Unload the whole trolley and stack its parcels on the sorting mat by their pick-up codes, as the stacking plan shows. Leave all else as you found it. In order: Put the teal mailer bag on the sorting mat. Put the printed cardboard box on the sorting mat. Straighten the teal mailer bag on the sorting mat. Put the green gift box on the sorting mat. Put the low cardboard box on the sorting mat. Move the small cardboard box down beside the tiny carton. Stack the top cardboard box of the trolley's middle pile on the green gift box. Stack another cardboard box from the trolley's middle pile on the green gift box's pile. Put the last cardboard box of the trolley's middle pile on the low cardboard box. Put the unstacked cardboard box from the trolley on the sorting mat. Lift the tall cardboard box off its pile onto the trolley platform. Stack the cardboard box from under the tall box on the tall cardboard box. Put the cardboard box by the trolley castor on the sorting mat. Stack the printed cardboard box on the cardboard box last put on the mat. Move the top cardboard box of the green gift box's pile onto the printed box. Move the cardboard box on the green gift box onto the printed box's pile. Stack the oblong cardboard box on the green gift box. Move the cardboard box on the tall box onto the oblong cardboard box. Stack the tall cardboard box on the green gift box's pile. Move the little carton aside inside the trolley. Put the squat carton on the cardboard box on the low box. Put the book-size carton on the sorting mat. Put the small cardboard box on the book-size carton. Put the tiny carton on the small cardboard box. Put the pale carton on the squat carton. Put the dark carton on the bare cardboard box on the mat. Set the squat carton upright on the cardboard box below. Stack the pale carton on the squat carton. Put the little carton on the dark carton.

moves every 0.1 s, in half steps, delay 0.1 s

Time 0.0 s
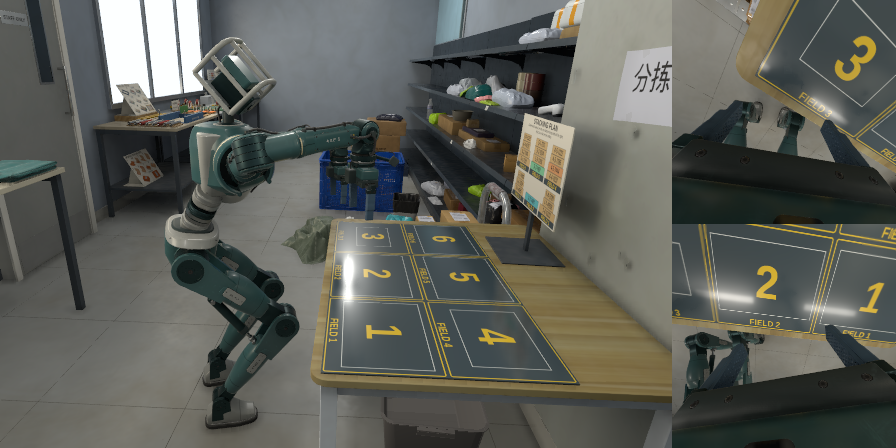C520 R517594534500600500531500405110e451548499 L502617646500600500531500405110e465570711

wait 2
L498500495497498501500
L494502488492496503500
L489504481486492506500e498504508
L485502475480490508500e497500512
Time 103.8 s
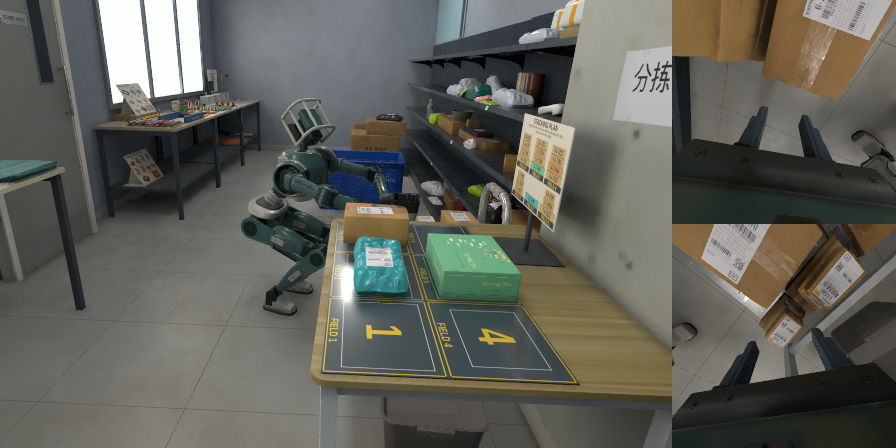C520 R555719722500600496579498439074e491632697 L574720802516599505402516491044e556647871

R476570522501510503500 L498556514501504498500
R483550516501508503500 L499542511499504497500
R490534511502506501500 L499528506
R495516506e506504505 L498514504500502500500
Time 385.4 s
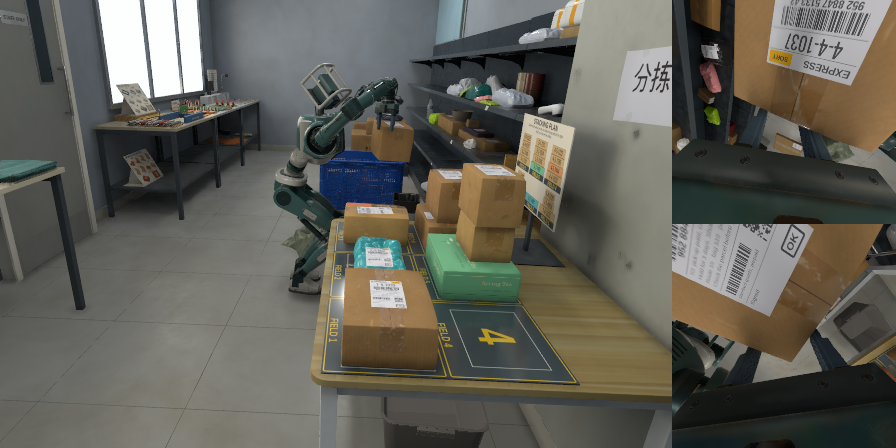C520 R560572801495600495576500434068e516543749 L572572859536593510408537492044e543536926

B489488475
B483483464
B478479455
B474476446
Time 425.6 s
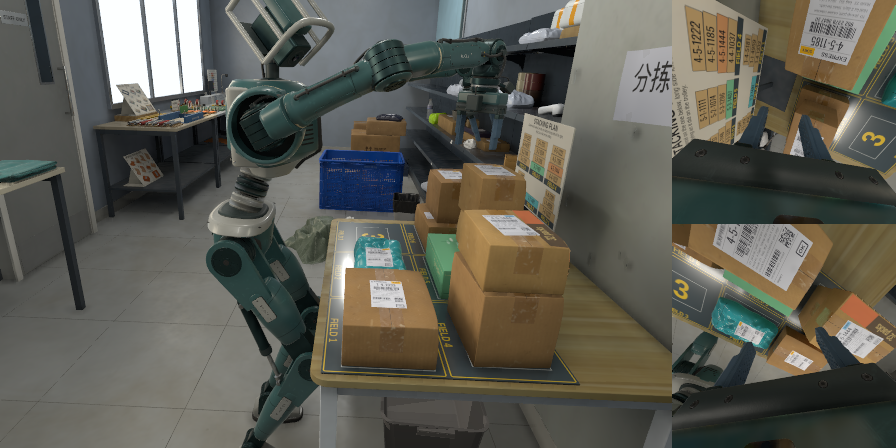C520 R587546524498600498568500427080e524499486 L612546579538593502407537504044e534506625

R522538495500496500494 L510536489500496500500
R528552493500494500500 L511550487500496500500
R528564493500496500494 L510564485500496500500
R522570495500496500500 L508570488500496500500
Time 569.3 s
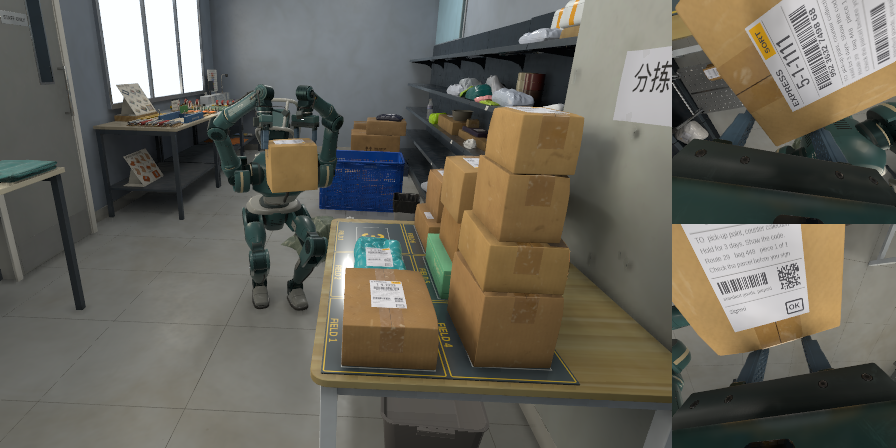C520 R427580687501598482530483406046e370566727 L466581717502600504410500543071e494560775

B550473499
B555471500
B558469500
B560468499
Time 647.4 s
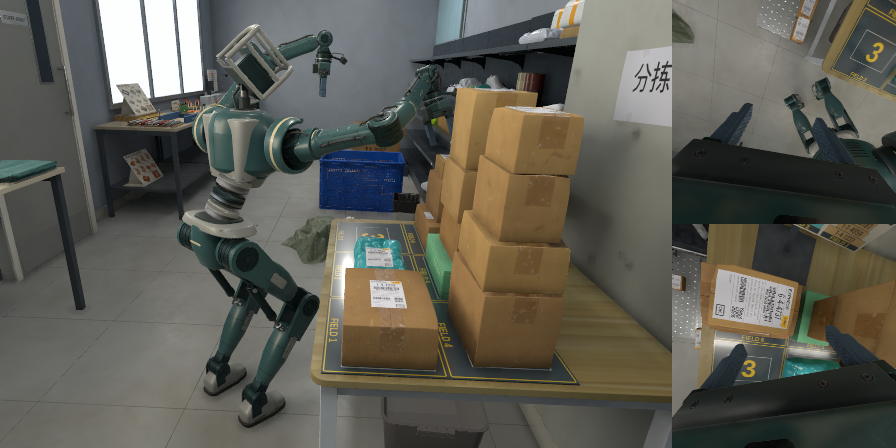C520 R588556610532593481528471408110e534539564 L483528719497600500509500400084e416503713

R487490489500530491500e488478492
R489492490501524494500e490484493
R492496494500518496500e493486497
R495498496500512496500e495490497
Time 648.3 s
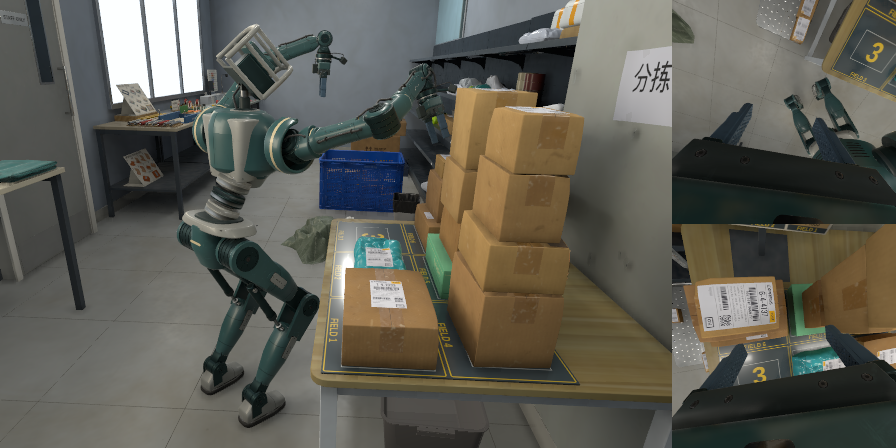C520 R585554608534590474506470405110e531535563 L483528719497600500509500400084e416503713

B496507492
B490515483
B486523474
B483528468
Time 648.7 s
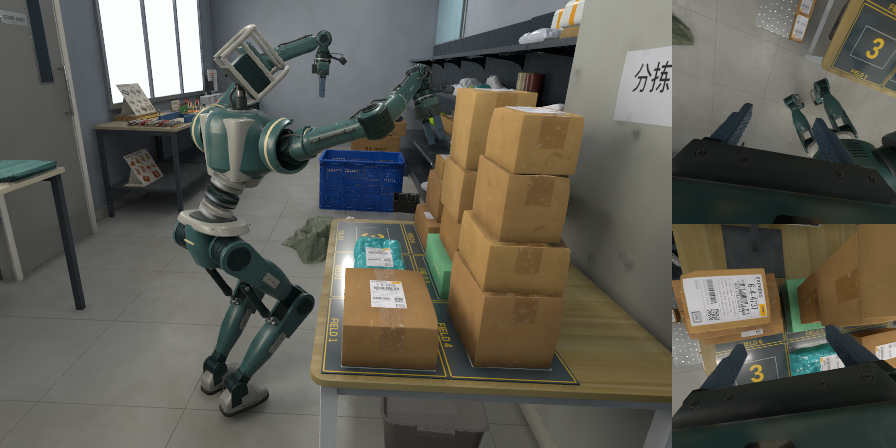C520 R580554603533590473502470405110e526535561 L482528717497600500506500400084e415503714

B482530467
B483528469
B486522474
B491514483
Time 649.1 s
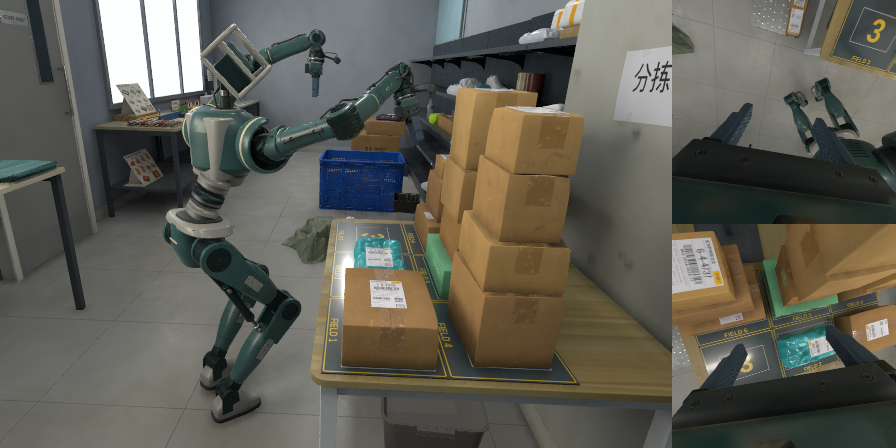C520 R560554589530590469492470405110e501535552 L475528713497600500495500400084e408503717

B497506493
B503502499
B509504501
B515508501
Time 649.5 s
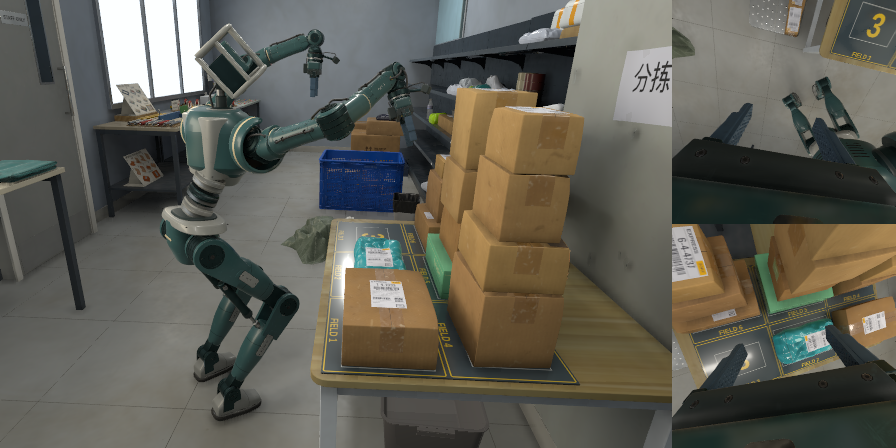C520 R559554589530590469491471405110e499535553 L475528714497600500494500400084e408503719

B522513500
B528516500
B533519500
B537522501
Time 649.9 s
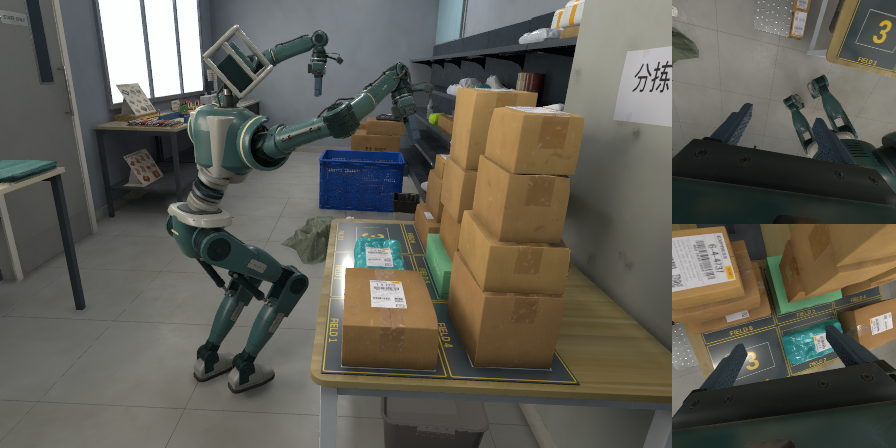C520 R564554602530590469491470405110e504535565 L480528727497600500494500400084e413503731

B542525501
B547527500
B552530500
B555532500
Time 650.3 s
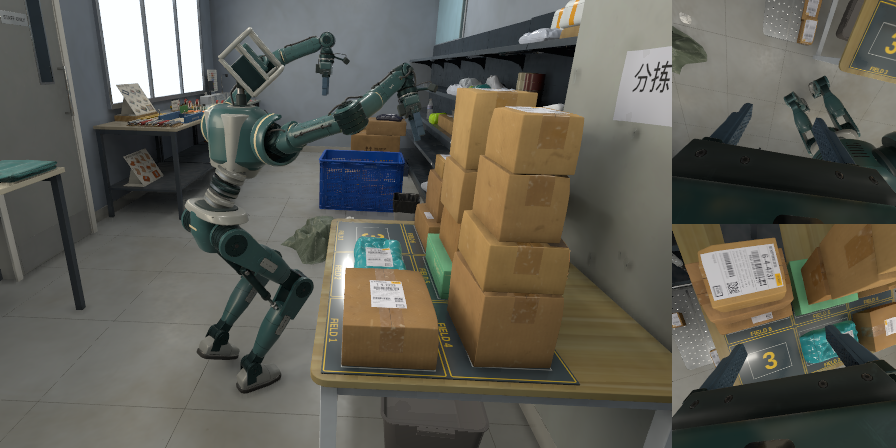C520 R572554624530590469491470405110e512535588 L488528749497600500494500400084e421503754

B557533501
B559534501
B561535501
B562536500
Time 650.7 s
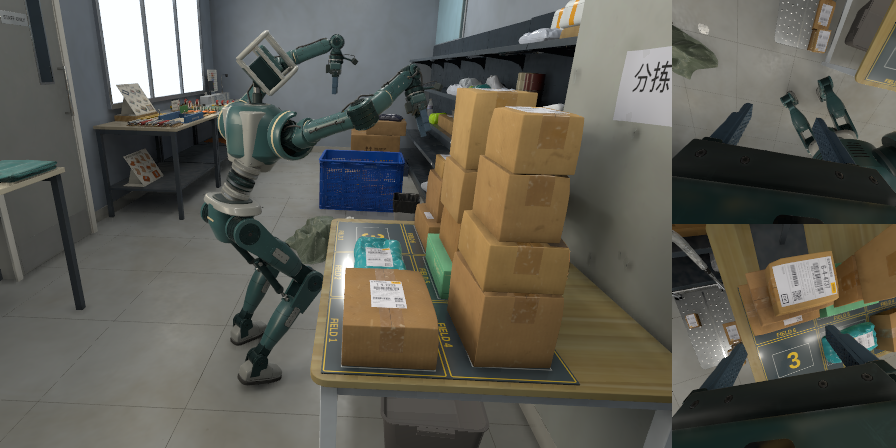C520 R583554652530590469492470405110e523535616 L499528777497600500494500400084e431503782

B562536500
B562536501
B560535501
B558533501
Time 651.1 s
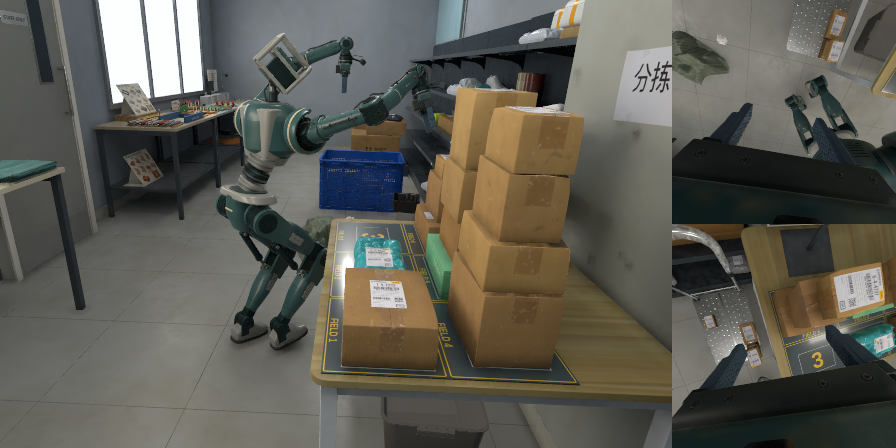C520 R594554682530590469492470405110e534535645 L509528807497600500495500400084e442503811

B557533500
B554531500
B550529500
B546527501
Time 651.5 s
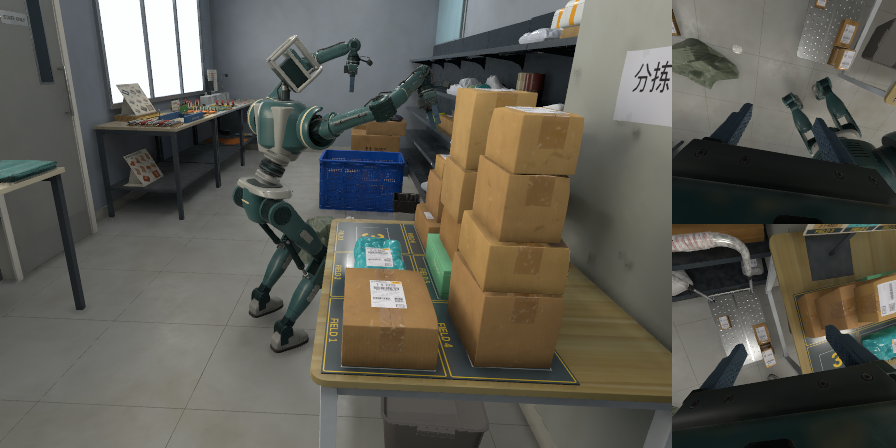C520 R604554708530590469492470405110e544535671 L519528833497600500495500400084e452503837

B542524501
B537521500
B532518500
B526515500
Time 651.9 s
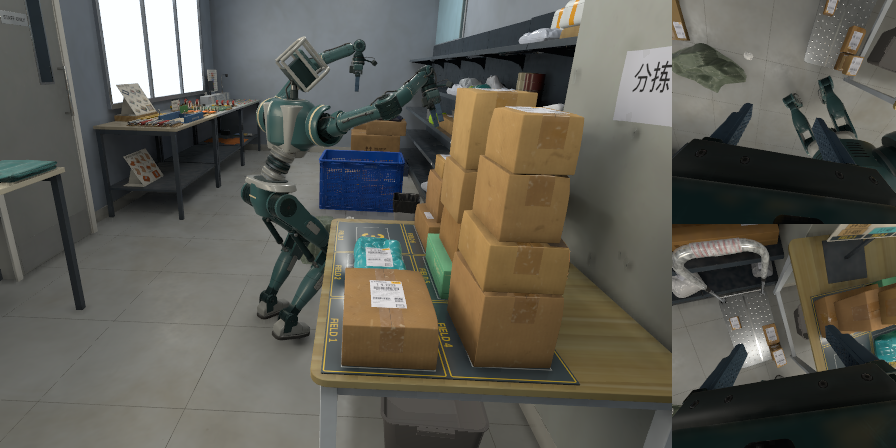C520 R610554726530590469492470405110e550535689 L526528851497600500495500400084e458503855

B520511500
B514508500
B508505500
hold
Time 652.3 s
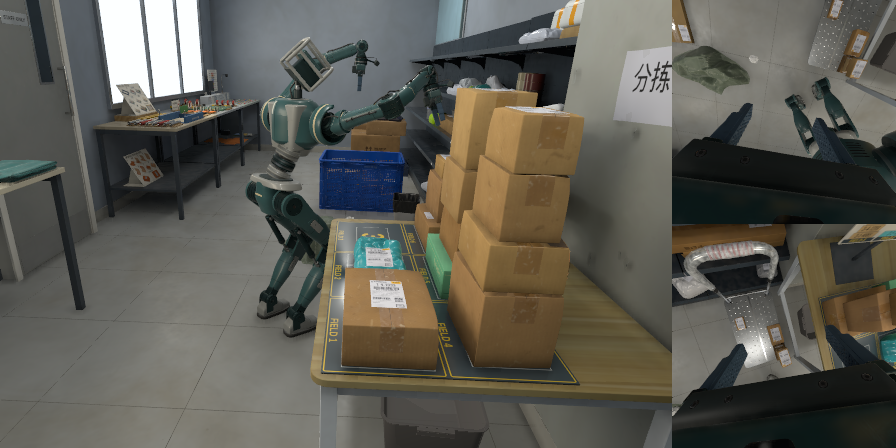C520 R613554733530590469492470405110e553535696 L528528858497600500495500400084e461503861

hold
hold
hold
hold
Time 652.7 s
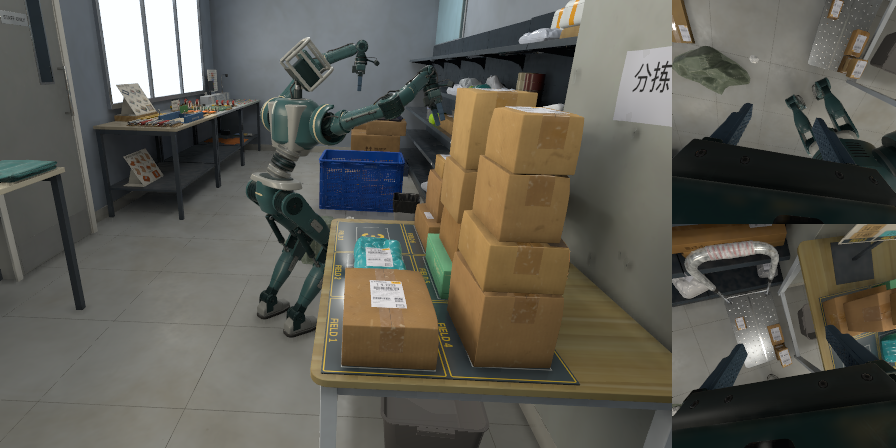C520 R613554733530590469492470405110e553535696 L528528858497600500495500400084e461503862

R500502500 L500502500
R500508500e500508500 L500508500e500508500
R500516500e500516500 L500516500e500518500
R500524500e500526500 L500524500e501526498
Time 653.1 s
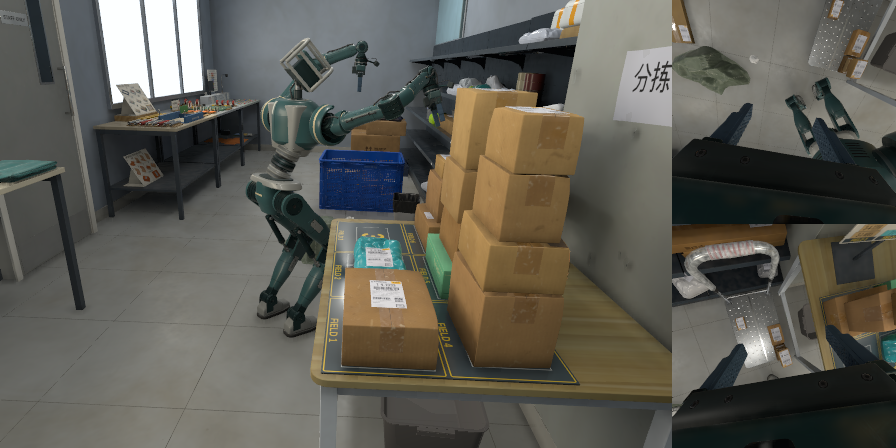C520 R613556733530590469492470405110e553537696 L528530858497600500495500400084e461505862

R500532500e500532500 L500532500e501534498
R500542500e500540500 L500540500e500540500
R500548500e501546498 L500548500e498542504
R500552500e501548498 L500552500e497542507
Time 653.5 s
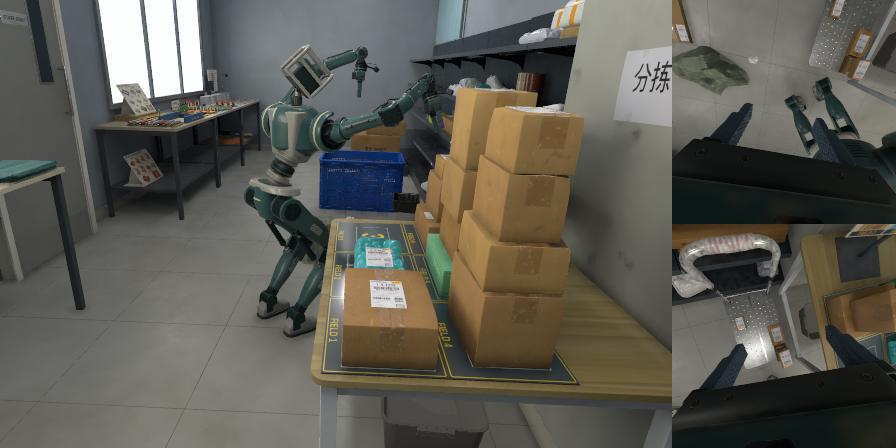C520 R613563733530590469492470405110e553543696 L528537858497600500495500400084e461510862

R500546500e501544498 L500546500e498542504
R500542500e500542500 L500544500e499542502
R500542500e500542500 L500542500e499542502
R500540500e500540500 L500538500e500540500
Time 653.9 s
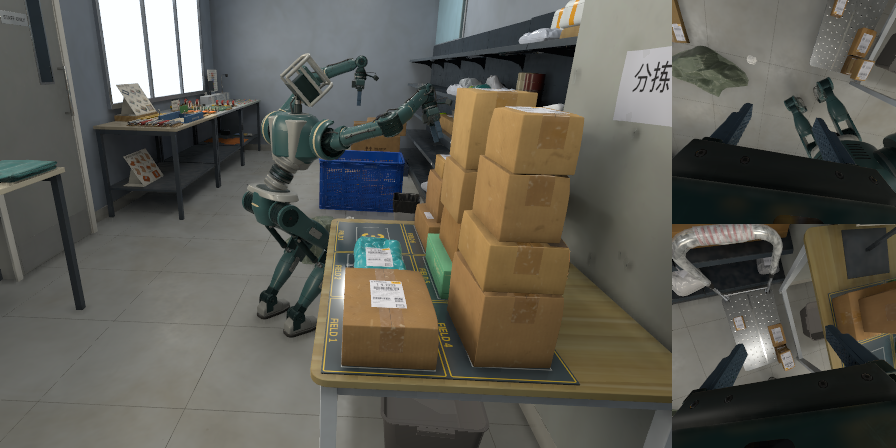C520 R613575733530590469492470405110e553555696 L528549858497600500495500400084e460522863

R500540500e500538500 L500540500e500540500
R500538500e500538500 L500538500e501540498
R500540500e500542500 L499542502e500540500
R500540500e500540500 L500540500e500540500
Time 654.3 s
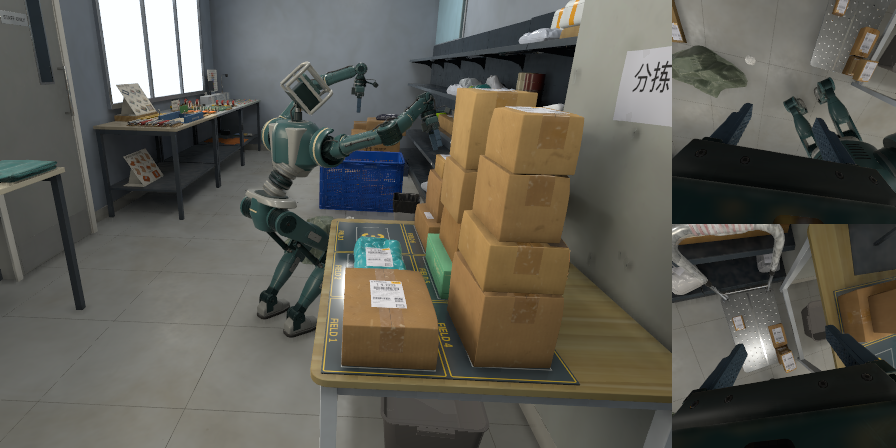C520 R613582733530590469492470405110e553561696 L528557858497600500495500400084e460529863

R500538500e500538500 L500538500e500540500
R500536500e500538500 L500538500e501540498
R500540500e500540500 L500540500e500540500
R500540500e500540500 L500540500e500540500
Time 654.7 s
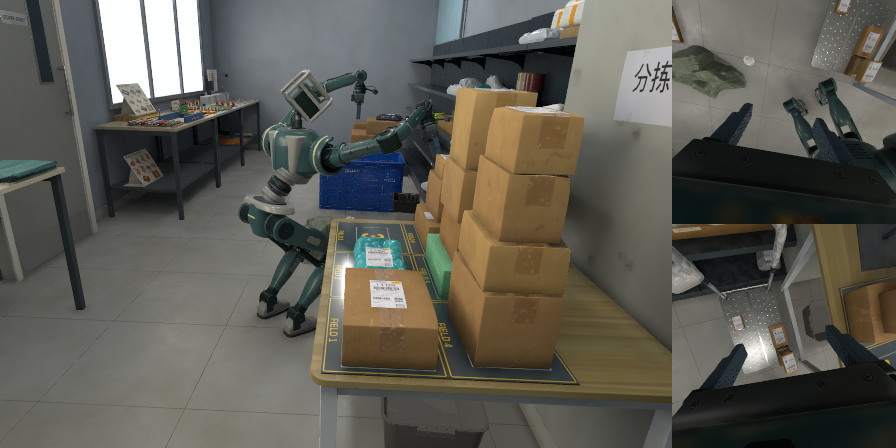C520 R613591733530590469492470405110e553570696 L528565858497600500495500400084e460537863

R500540500e500540500 L500538500e501540498
R500540500e500540500 L500538500e501540498
R500542500e500542500 L500542500e500540500
R500540500e500540500 L500542500e499540502
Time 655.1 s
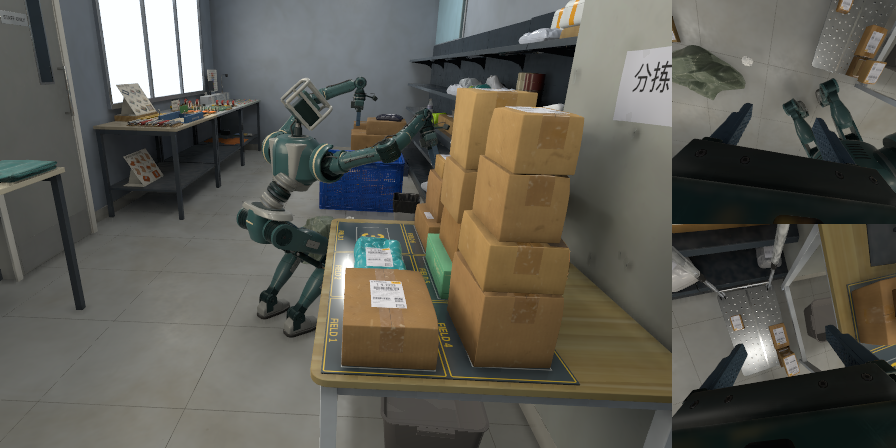C520 R613601733530590469492470405110e553581696 L528575858497600500495500400084e460548863

R500538500e500540500 L500540500e500540500
R500540500e500540500 L500540500e500540500
R500542500e500540500 L500540500e500540500
R500540500e500540500 L500538500e500540500
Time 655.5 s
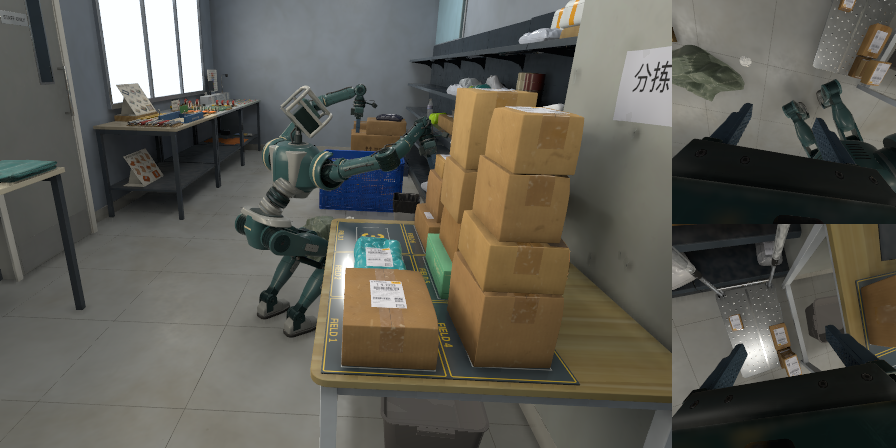C520 R613610733530590469492470405110e553590696 L528584858497600500495500400084e460557863

R500536500e500538500 L500536500e501540498
R500538500e500538500 L500540500e501540498
R500536500e499538502 L500538500e501540498
R500528500e501534503 L500528500e503538495
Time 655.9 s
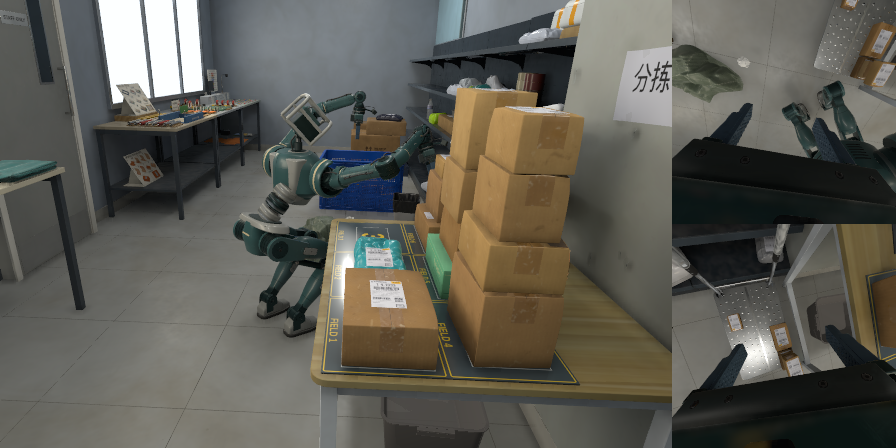C520 R613618733530590469492470405110e553599696 L528593858497600500495500400084e461566863

R500520500e499526502 L500520500e503530493
R500512500 L500512500e502516496
hold
hold
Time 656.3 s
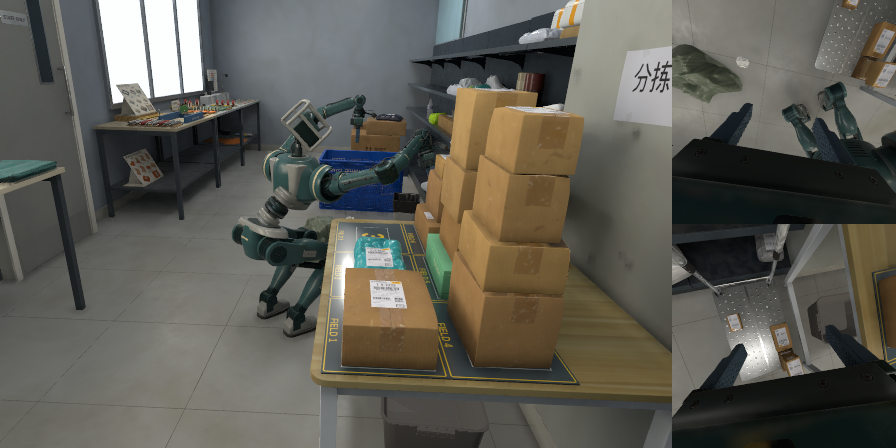C520 R613621733530590469492470405110e553602696 L528595858497600500495500400084e461570862

R502516501501504498493
R505534504499508497500
R508552506500514496500
R511568510499520493493
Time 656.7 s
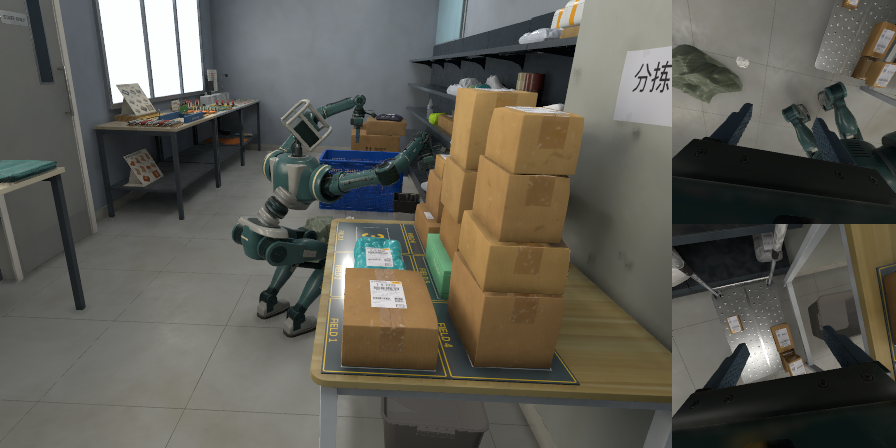C520 R614626734530590468488470405103e553603696 L528595858497600500495500400084e461570862

R514584511499526493500
R516596512500528491500e513514511
R516598512500528491500
R514594513500528491500
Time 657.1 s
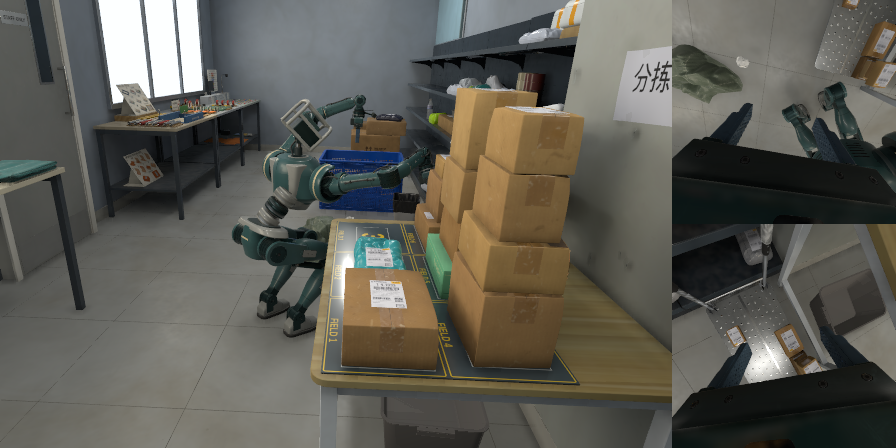C520 R617647737528587461465471411096e557608698 L528595858497600500495500400084e461570862

R515598514500528491500
R515596514501528489500e523526526
R516596512501528489500e523534526
R514598511500528491500
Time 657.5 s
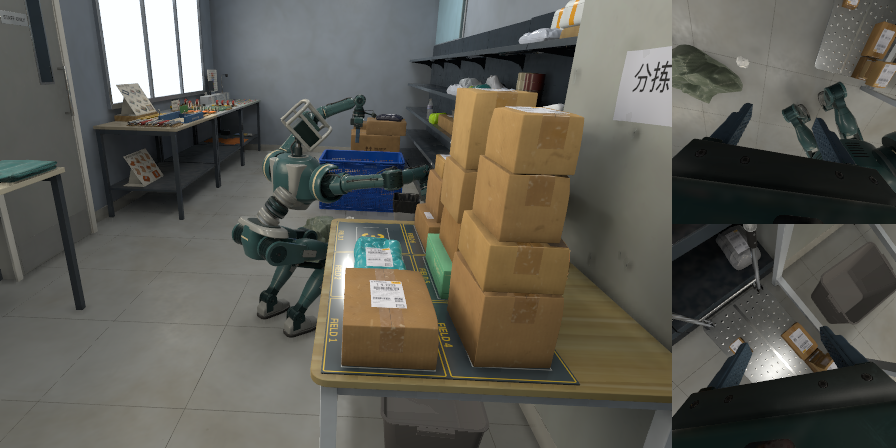C520 R621669739525585454444474421096e562613704 L528595858497600500495500400084e461570862

R509594509500526491500e522532533
R501594503500528491500
R490590493501528489500
R480586486501528489500
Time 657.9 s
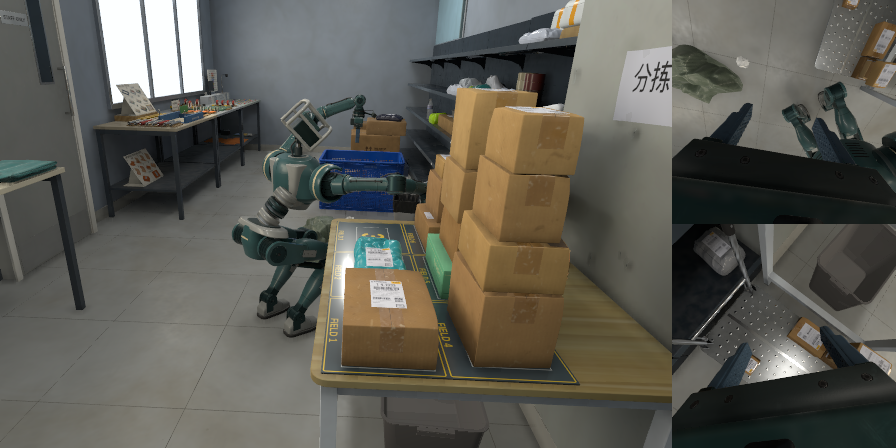C520 R621689740521583449427479435096e566620711 L528596858497600500495500400084e461570862

R469586476500526491500e502538496
R461586470500528491500
R457586466500528491500
R457586466498528490500
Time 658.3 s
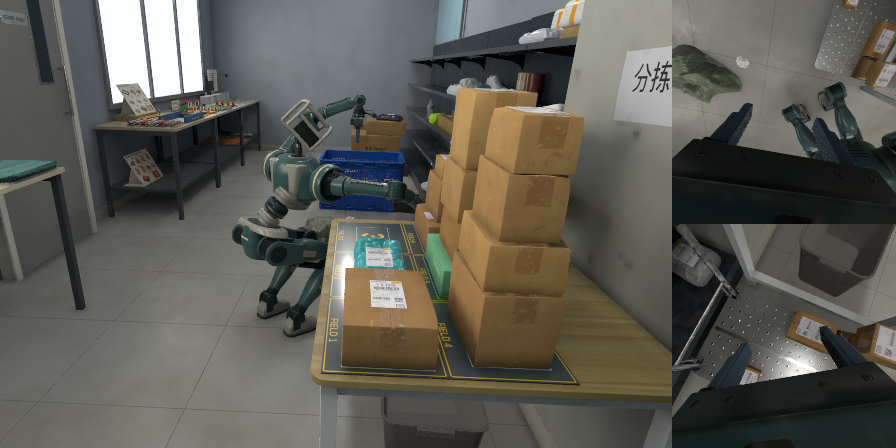C520 R613708734516582445414484452096e566627710 L528595858497600500495500400084e461570862

R457586466498528490500
R458586467500528491500
R457584468500528491500
R457584468500528491500
